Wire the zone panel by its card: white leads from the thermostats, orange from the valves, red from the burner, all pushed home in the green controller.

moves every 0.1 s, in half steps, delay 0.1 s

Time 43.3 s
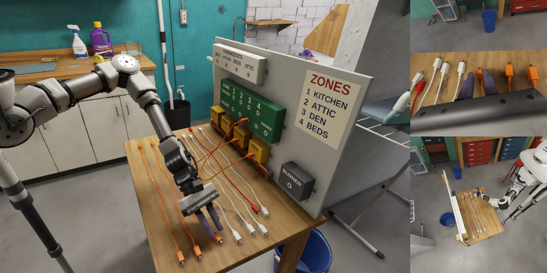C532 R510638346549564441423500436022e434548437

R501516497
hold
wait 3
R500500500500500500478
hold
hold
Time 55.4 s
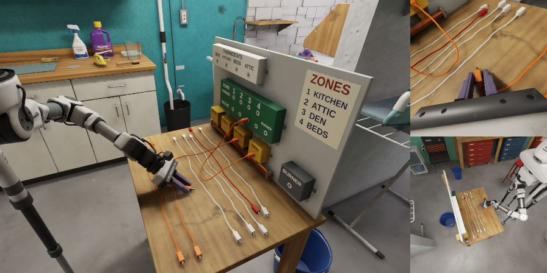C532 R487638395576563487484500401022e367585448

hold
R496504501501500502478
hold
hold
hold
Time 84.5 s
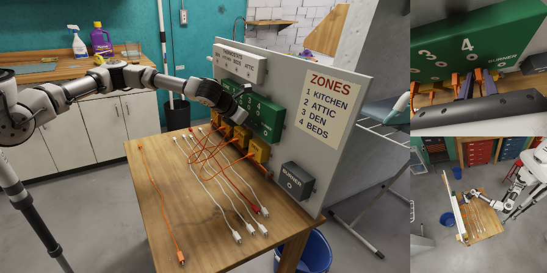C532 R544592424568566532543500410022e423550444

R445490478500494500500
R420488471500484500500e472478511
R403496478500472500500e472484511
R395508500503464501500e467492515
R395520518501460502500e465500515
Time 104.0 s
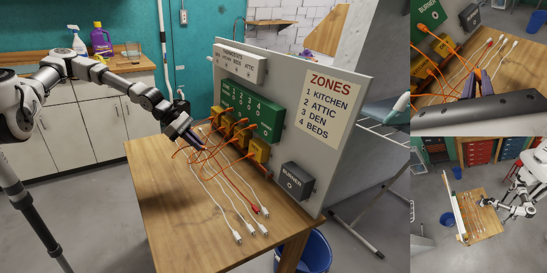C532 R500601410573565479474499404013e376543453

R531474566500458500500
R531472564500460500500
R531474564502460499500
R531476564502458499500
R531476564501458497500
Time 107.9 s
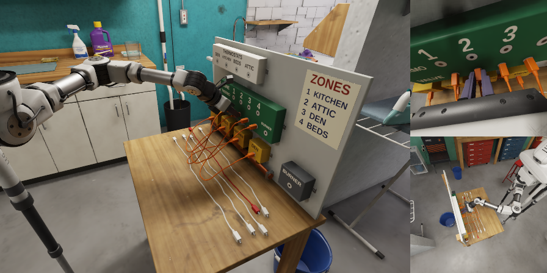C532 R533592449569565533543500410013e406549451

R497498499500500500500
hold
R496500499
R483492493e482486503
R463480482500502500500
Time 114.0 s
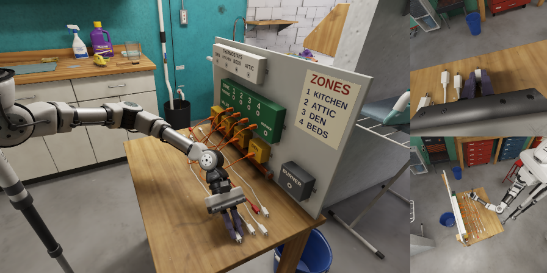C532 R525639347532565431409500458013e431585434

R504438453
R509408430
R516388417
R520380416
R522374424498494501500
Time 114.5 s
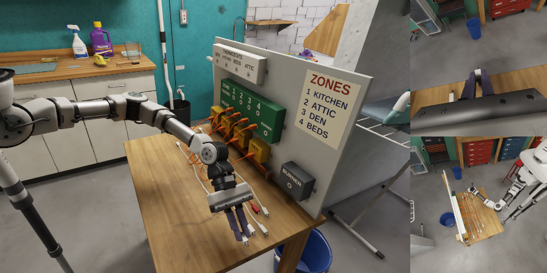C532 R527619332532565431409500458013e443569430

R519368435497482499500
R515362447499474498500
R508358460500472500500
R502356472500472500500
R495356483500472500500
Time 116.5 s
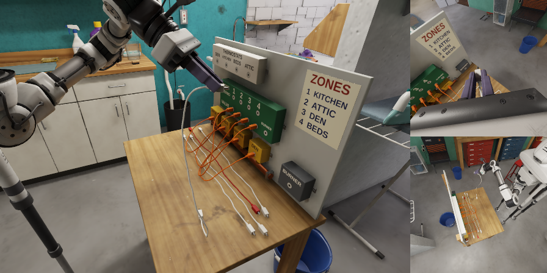C532 R506536365575564485481499402013e414531445

R450566629501472502500
R450564629501472502500
R448564629501472502500
R448564629501472502500
R448564629501472502500
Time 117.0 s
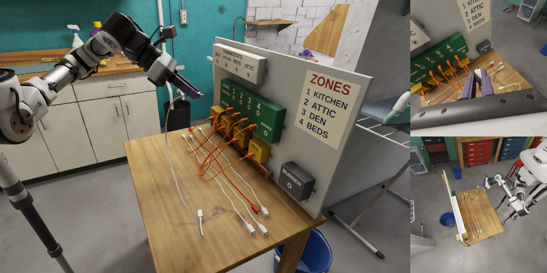C532 R493552398576565504506499400013e383544454

R455562630501470502500
R466564630501470502500
R489564631503472501500
R518562631503472501500
R554554617502474499500
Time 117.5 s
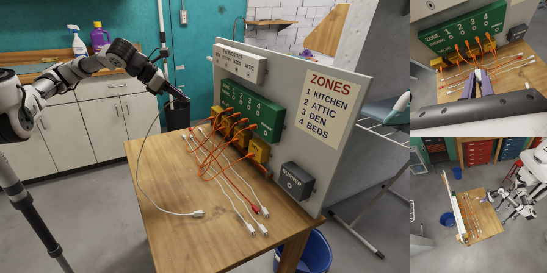C532 R485568432572565523531500405013e365558453

R590542593500480500500
R618530574500488500500
R631522564502494499500
R619516553
R592506538
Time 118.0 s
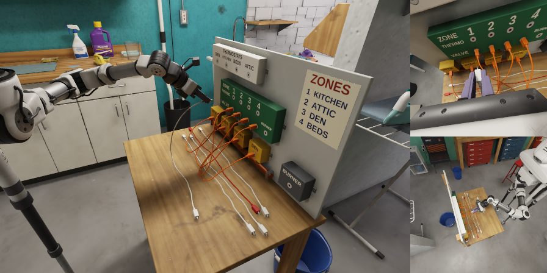C532 R510578454568566532543500410013e388560454

R557500522
R527496506
hold
hold
hold
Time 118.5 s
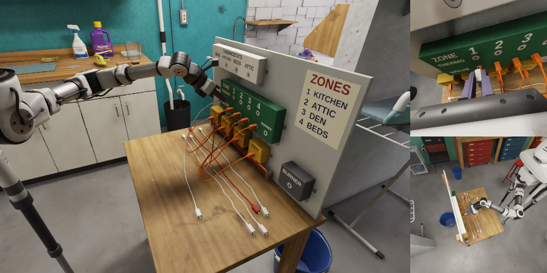C532 R520579459568565533543500410013e394560454

hold
hold
hold
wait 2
R508498506
R516498510
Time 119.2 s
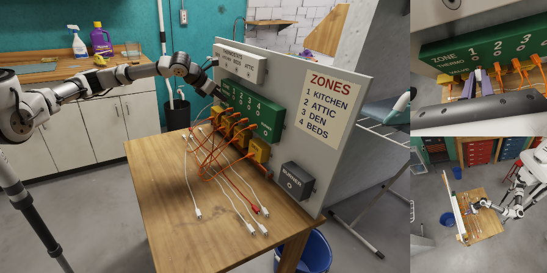C532 R520579458568565532543500410013e395560453

R523498512
R523498512
R518498509
R514498506
R513500507
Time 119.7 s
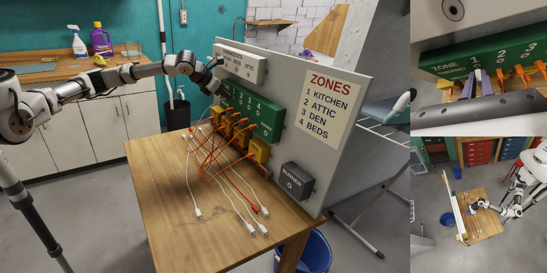C532 R525578461568565532543500410013e399559453

R514500506
R519498509
R519498509
R517498507
R517498507
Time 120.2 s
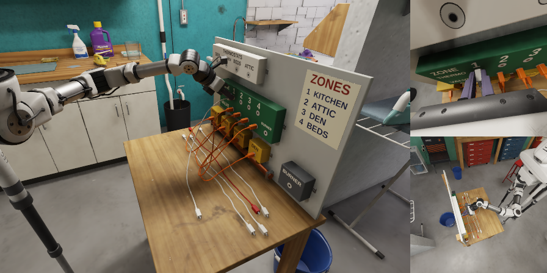C532 R527579462567567532543500410013e402559452

hold
hold
R508498504
R501498502
R498498501
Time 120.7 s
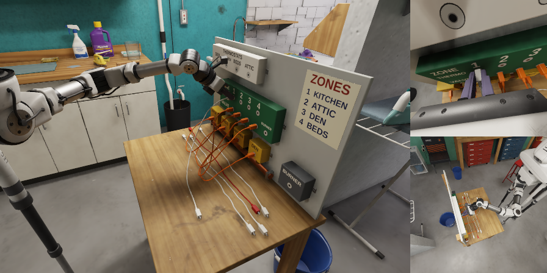C532 R527579462568566532543500410013e401559452

R500498500
hold
hold
R500498500500500500510
R500498500500500500509
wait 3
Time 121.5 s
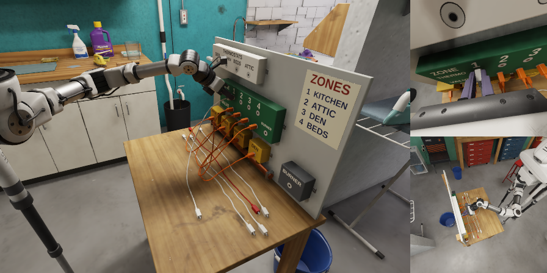C532 R527578462568566532543500410019e401559452

hold
R488500495
R471494486
R448490474500506500500e446496509
R430488463500516500500e426500511
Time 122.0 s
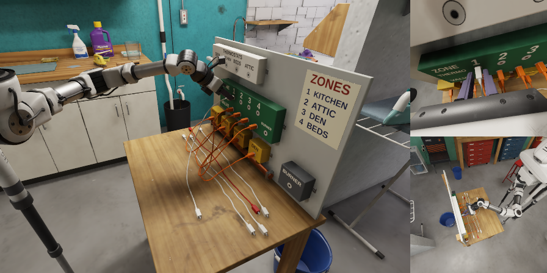C532 R523577460568566532542500409022e395559453

R427498449500526500500e416514507
R440516435498534501500e432524503
R460526425498540501500
R470540419498542501500
R476538417498542501500
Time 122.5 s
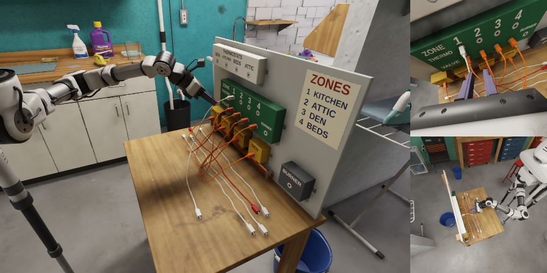C532 R508580445575565513517500401022e379564454

R479542414498542501500
R482542416500542500500
R484544417500542500500
R482544417498540501500
R482544417498540501500
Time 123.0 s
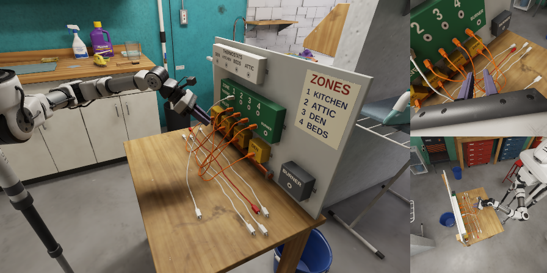C532 R504591423574565485480500402022e375573452

R482542416498542501500
R482542417498542501500
R480544418500542500500
R481546420500540500500
R481548420500540500500
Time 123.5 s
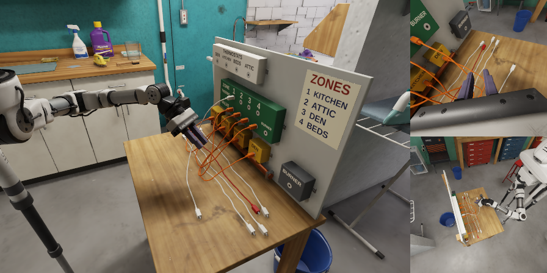C532 R499602402564565459446500416022e378581451

R484550421498540501500
R485552425498542501500
R484558430500542500500
R486562435500540500500
R488568441500540500500
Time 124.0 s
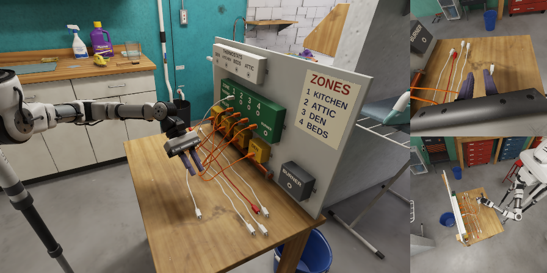C532 R495615382545565438419500441022e386590447

R492568454500532500500
R499560469500518500500
R501542483
hold
R500504500500500500500
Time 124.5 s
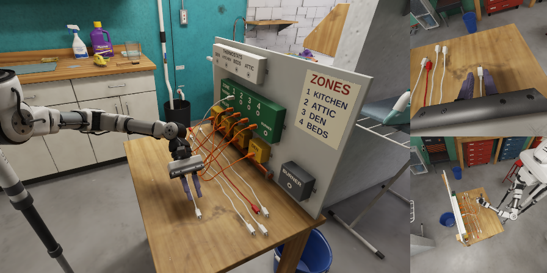C532 R494630373533565431410500457022e391596444

hold
hold
hold
R504506492500504500500
R508514485500508500500
R511530476500512500500
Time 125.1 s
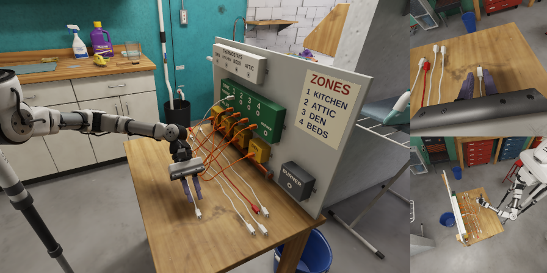C532 R495631371531564430409500460022e393596444

R511540474500514500500
R508538479
R503530491
R501516497500500500500
hold
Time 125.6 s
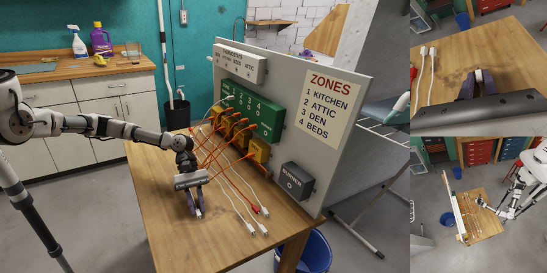C532 R497639367526564428406500466022e397600441

hold
hold
hold
R500500500500500500478
hold
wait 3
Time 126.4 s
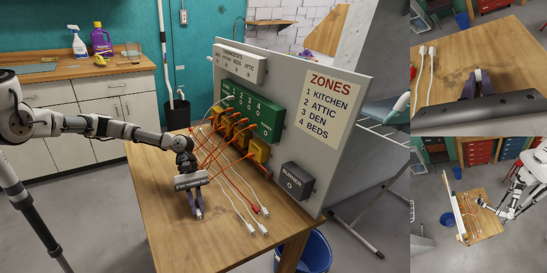C532 R497639367526564428406500466013e398600441

hold
R500490500
R501468502
R500440508500494500500
R500414519500480500500
R501402535500468500500
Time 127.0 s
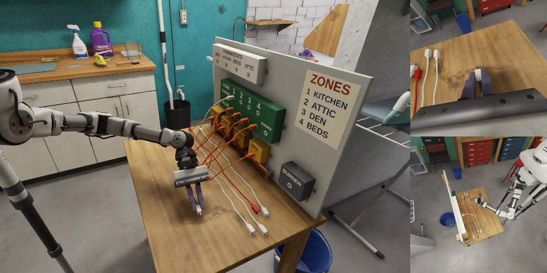C532 R497631368528564429407500463013e396595444

R501406556500462500500e453458525
R504414574500460500500e450462520
R507422584500460500500
R507426588500460500500
R508428592500460500500
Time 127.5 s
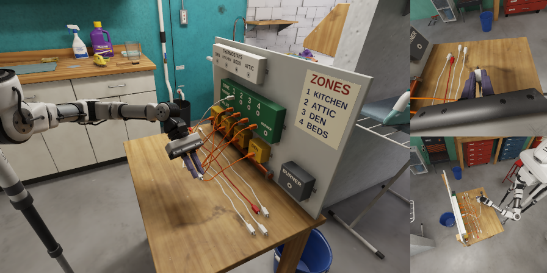C532 R497608386550565443425499433013e384583450

R507430594500460500500
R507432594500460500500
R507432594500460500500
R507432594500460500500
R505432595502460499500
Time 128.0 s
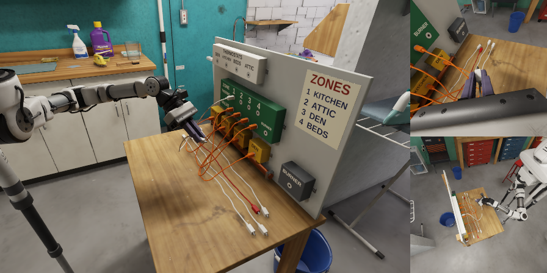C532 R499590410567565464454499411013e375571453

R505432595502460499500
R503432596500460500500
R503432597500458500500
R503432596502458499500
R503430596502460499500
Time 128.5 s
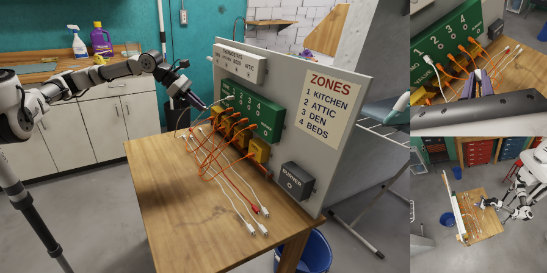C532 R499572435575565491488499401013e370557454

R501432596500460500500
R503432596500460500500
R505434597502460499500
R507434596502460499500
R521448592502462499500
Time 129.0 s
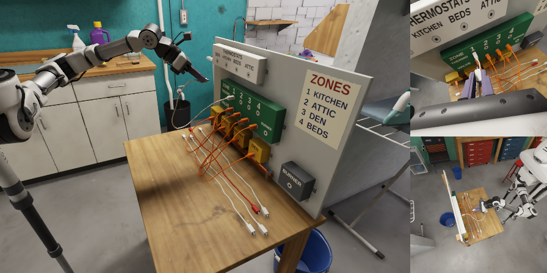C532 R500555460574565518524499403013e373543453

R545470582502468499500
R560490563502478499500
R557502541
R540504521
R519504507500500500500
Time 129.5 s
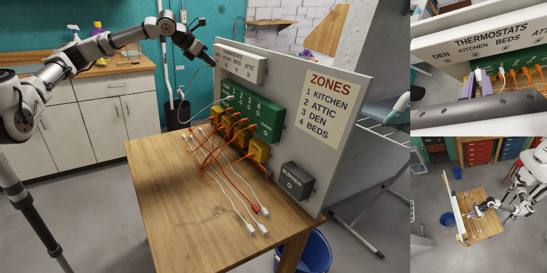C532 R511550477569565532543500410013e387537453

R504502501
hold
hold
hold
hold
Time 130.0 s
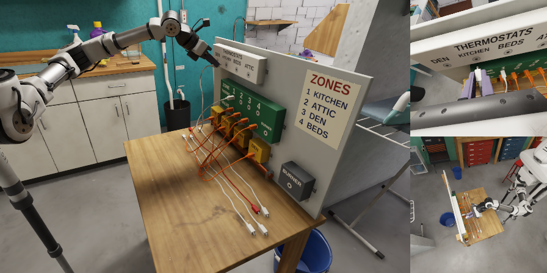C532 R512550478569565532543499410013e387537453

hold
R509500503
R517502507
R521502508
R521502508
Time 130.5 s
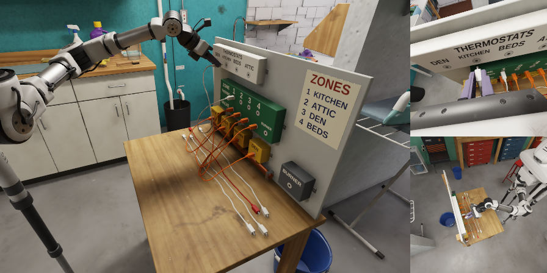C532 R515550478569565532543499410013e390538452

R518500509
R514500506
R514500506
R514500506
R519498509
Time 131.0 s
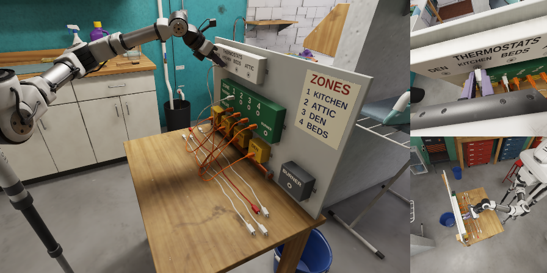C532 R518551480568566532543499410013e394537452

R524498511
R526498511
R519498509
hold
R516498505
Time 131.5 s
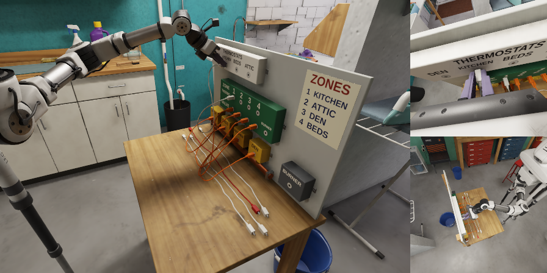C532 R520551481567567531543499410013e396537451

hold
hold
R507498502
R502498499
R499498498
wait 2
